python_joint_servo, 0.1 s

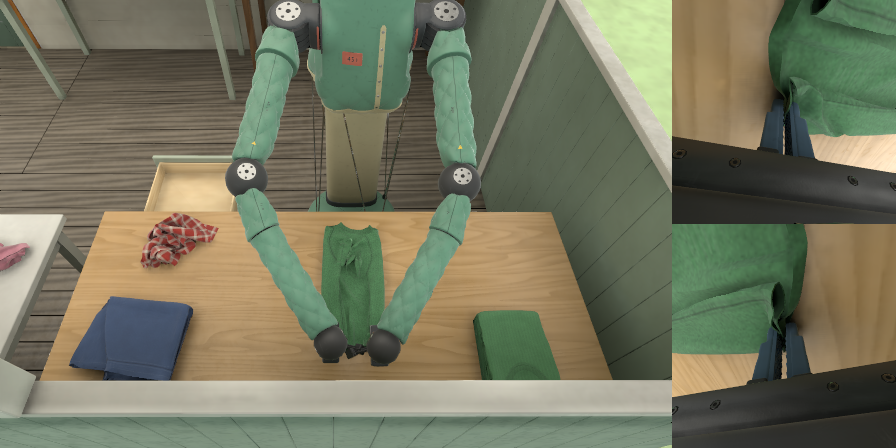R joints 75 16 -101 48 100 -85 -58, 931 -123 836, -34 1 -94, 94 -1 -34, 7. L joints 73 4 -96 37 96 -89 -58, 941 14 836, -35 0 -94, -94 0 35, 4. Torso joints 815. Base. Camera 1387 -121 2116, -57 1 -82, 2 100 1
right.servo_j([1.312, 0.272, -1.765, 0.836, 1.746, -1.491, -1.012])
right.gripper.move(0.007)
left.servo_j([1.271, 0.078, -1.674, 0.639, 1.678, -1.551, -1.017])
left.gripper.move(0.004)
torso.move(0.815)
base.move(0.000, 0.000, 0.000)

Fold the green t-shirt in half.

right.servo_j([1.348, 0.321, -1.789, 0.952, 1.743, -1.447, -0.950])
right.gripper.move(0.008)
left.servo_j([1.310, 0.144, -1.707, 0.793, 1.683, -1.497, -0.934])
left.gripper.move(0.001)
